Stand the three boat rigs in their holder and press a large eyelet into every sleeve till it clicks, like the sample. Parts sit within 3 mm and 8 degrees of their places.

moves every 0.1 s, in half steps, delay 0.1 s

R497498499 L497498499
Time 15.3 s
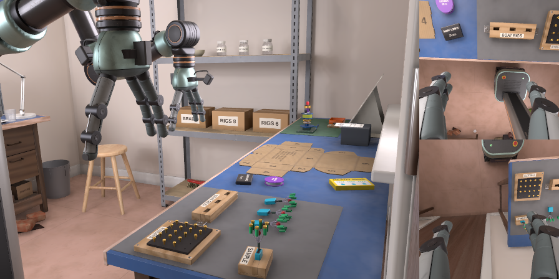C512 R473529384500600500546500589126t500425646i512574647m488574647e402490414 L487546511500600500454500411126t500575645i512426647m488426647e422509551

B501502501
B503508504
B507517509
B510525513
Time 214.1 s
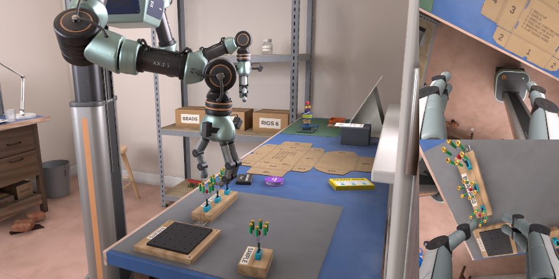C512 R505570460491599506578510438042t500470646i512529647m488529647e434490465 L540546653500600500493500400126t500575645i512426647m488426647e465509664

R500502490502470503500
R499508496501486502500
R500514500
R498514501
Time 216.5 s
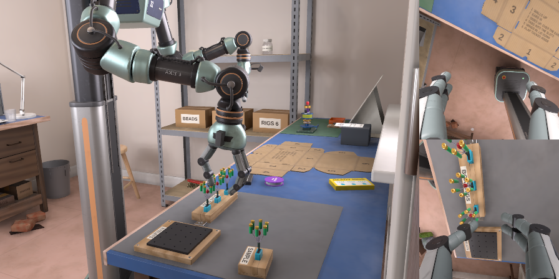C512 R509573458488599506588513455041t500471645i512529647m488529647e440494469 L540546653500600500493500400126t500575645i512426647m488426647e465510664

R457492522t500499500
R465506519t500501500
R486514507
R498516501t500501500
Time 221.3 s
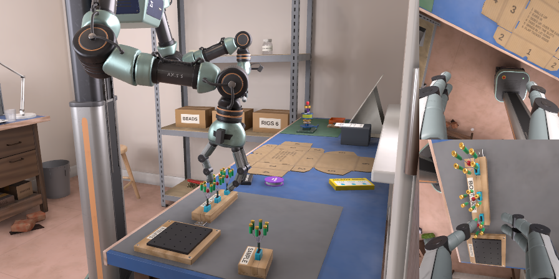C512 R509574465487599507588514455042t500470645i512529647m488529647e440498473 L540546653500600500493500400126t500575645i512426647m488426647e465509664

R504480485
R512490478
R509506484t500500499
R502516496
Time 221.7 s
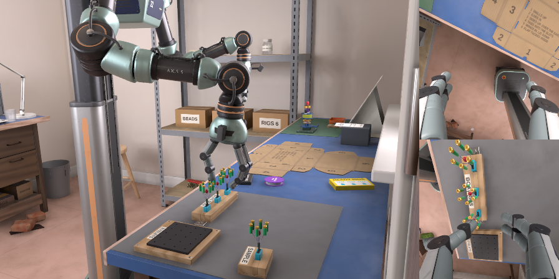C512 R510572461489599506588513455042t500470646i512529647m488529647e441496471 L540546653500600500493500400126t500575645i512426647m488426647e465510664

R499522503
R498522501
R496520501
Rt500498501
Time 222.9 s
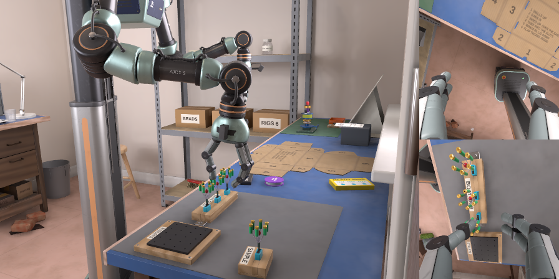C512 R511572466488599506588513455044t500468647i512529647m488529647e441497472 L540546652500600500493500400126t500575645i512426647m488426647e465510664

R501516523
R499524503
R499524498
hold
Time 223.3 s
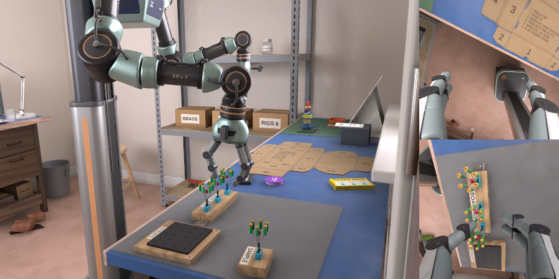C512 R512574471488599506588513455042t500470645i512529647m488529647e441501478 L540546653500600500493500400126t500575645i512426647m488426647e465509664

R497516499
R497496499
R500480500
R512480499
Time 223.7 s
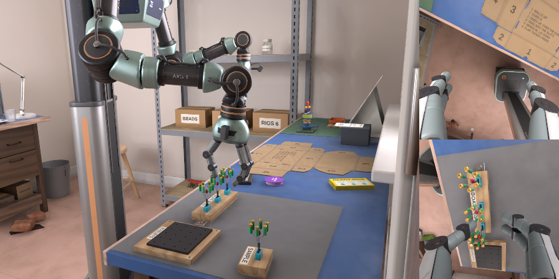C512 R512573471488599506588514455042t500470646i512529647m488529647e441501477 L540546653500600500493500400126t500575645i512426647m488426647e465510664

R522488500
R517506503
R507518503
R500524500
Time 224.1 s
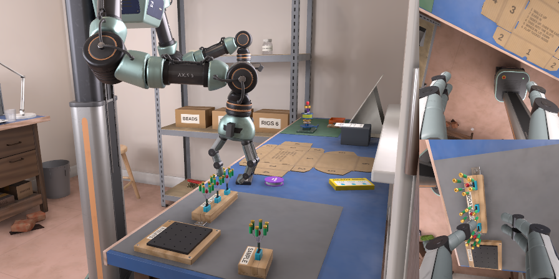C512 R516574472489599506588513455042t500470646i512529647m488529647e445502479 L540546653500600500493500400126t500575645i512426647m488426647e465510664

R499522498
R496520501
R494514499t500498501
R494496499
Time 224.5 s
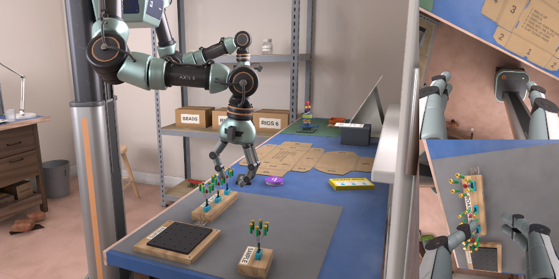C512 R516574472488599506588513455040t500472644i512529647m488529647e446502480 L540546653500600500493500400126t500575645i512426647m488426647e465509664

R493478500t500497502
R475478510
R459490521
R463506520t500501500
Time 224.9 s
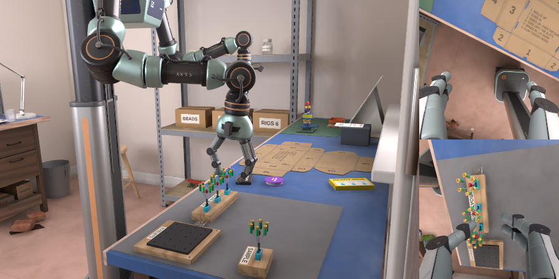C512 R513572473488599506588513455043t500469646i512529647m488529647e443501478 L541546653500600500493500400126t500575645i512426647m488426647e465510664

R486516507
R498522501
R502524499
R500520500
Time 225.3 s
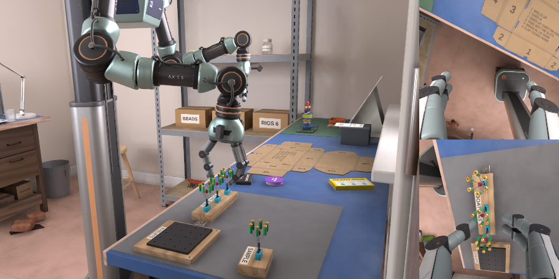C512 R510574474488599506588513455045t500467645i512529647m488529647e439502479 L540546653500600500493500400126t500575645i512426647m488426647e465509664

R500514500t500503500
R499496498t500504500
R500478500t500505500
R506478513t500504500
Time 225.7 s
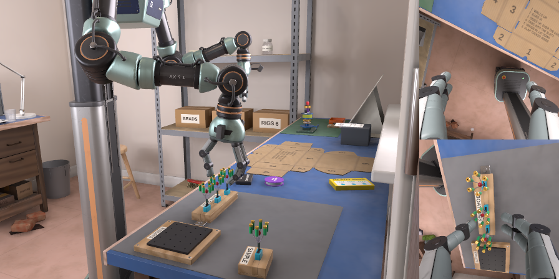C512 R510574474488599506588514455043t500469645i512529647m488529647e439502479 L540546653500600500493500400126t500575645i512426647m488426647e465510664

R511488524t500501500
R506506520t500499500
R501518509
R498524501
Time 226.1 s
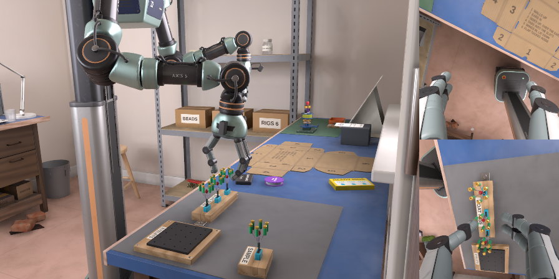C512 R512574478489599506588513455041t500470645i512529647m488529647e440503481 L540546653500600500493500400126t500575645i512426647m488426647e465510664

R499522498
R498520497
R498514497
R498496497
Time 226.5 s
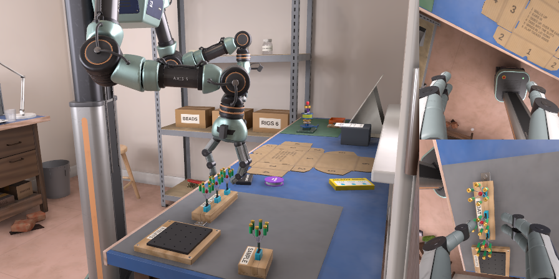C512 R511575478488599506588514455044t500468645i512529647m488529647e441504482 L540546653500600500493500400126t500575645i512426647m488426647e465509664

R502478496t500503502
R522478485
R537488480t500501501
R529506485t500500499
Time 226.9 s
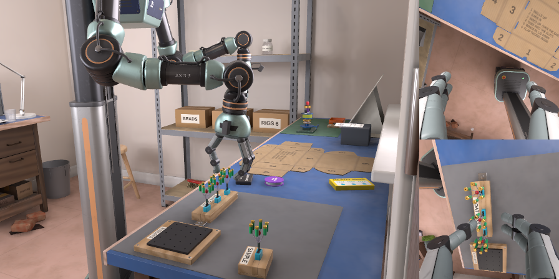C512 R515572476488599506588513455041t500471646i512529647m488529647e442503481 L540546653500600500493500400126t500575645i512426647m488426647e465510664

R511518495
R500522500t500499499
R496522501
hold
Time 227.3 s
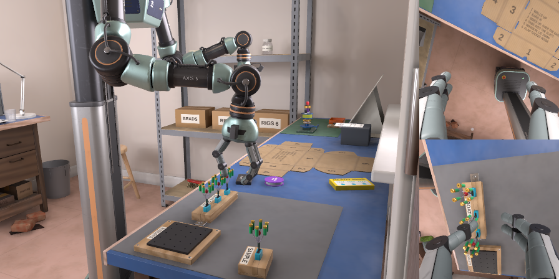C512 R518575475488599506588513455040t500472644i512529647m488529647e447504483 L540546653500600500493500400126t500575645i512426647m488426647e465509664

R494516499t500497502
hold
Rt500496503
R494514499t500496503
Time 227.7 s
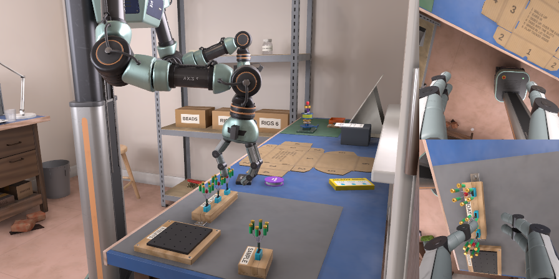C512 R518575475488599506588514455040t500471644i512529647m488529647e448504483 L540546653500600500493500400126t500575645i512426647m488426647e465509664

R493496500t500496503
R492480503
R486480512t500496502
R483490521t500500499
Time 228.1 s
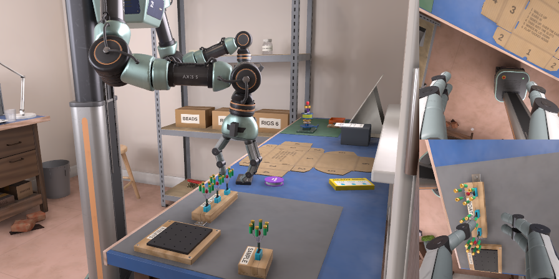C512 R517572475488599506588513455044t500468647i512529647m488529647e446504482 L540546653500600500493500400126t500575645i512426647m488426647e465510664

R485506517t500502499
R493518507
R498522501t500502499
R500522500
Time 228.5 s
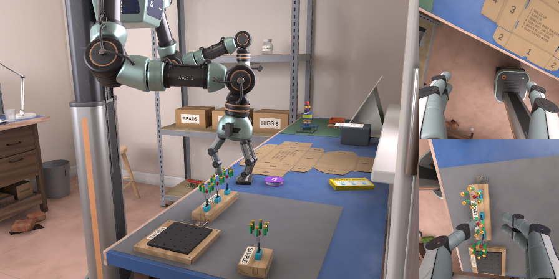C512 R515574478489599506588513455043t500469646i512529647m488529647e443504483 L540546653500600500493500400126t500575645i512426647m488426647e465510664

R497522499
R496514498
R497496495
R499478498t500501502
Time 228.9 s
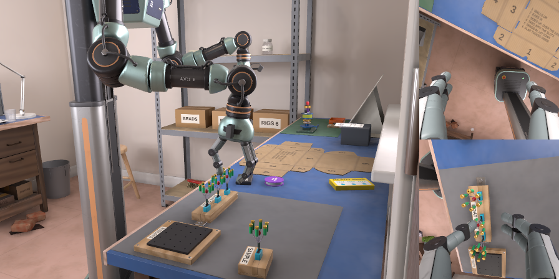C512 R515574479488599506588514455042t500470644i512529647m488529647e445505484 L540546653500600500493500400126t500575645i512426647m488426647e465509664

R510478522
R520488547t500500501
R515506540
R507516517t500499500
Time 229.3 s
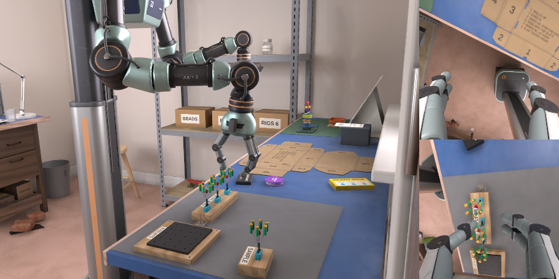C512 R518572484489599506588513455042t500470646i512529647m488529647e446507488 L540546653500600500493500400126t500575645i512426647m488426647e465510664

R500522500
R498524497t500500499
R497520499
R496516501
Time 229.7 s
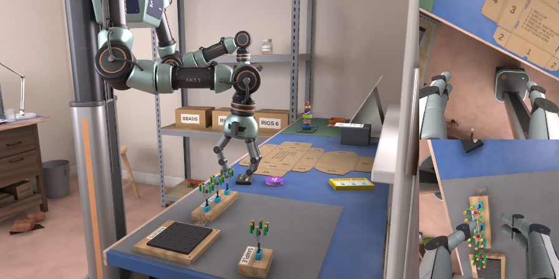C512 R519574485488599506588513455042t500470645i512529647m488529647e447507489 L540546653500600500493500400126t500575645i512426647m488426647e465509664

R497496499
R500478500t500499502
R514480500
R522490500
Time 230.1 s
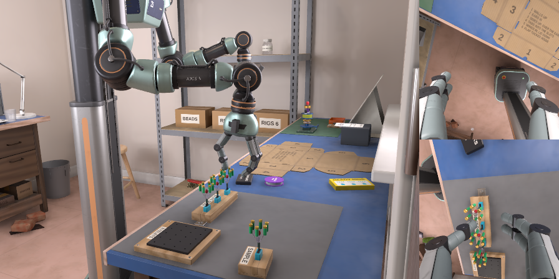C512 R520572485488599506588513455042t500469646i512529647m488529647e448507489 L541546653500600500493500400126t500575645i512426647m488426647e465510664

R517506500
R506518501t500501500
R498522501
R498522501
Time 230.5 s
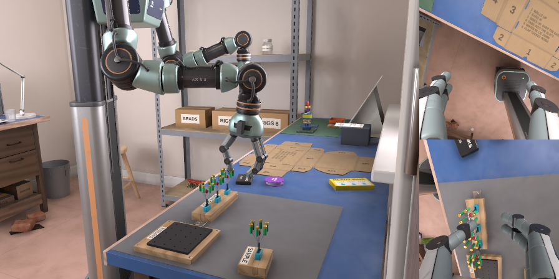C512 R523574485489599506588513455041t500471645i512529647m488529647e451508491 L540546653500600500493500400126t500575645i512426647m488426647e465509664

R496520501t500499500
R496514501t500498501
R497496499
R494478502t500497502
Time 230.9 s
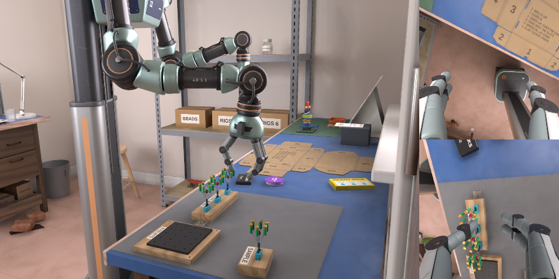C512 R523574485488599506588514455041t500471645i512529647m488529647e451508491 L540546653500600500493500400126t500575645i512426647m488426647e465510664

R475478512
R456490520
R463506517t500501500
R486518507
